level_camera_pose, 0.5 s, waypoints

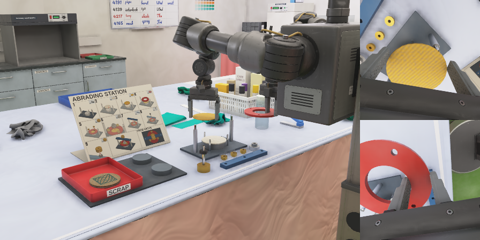R 392 424 1578, 0 100 0, 62 0 -78, 35. L 93 421 1528, 0 100 0, -93 0 37, 104. Base. Camera 596, 0 28 96, 100 2 0
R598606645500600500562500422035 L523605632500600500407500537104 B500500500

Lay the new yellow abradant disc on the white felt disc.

R598606644500600500563500422023 L533622644500600500407500537092
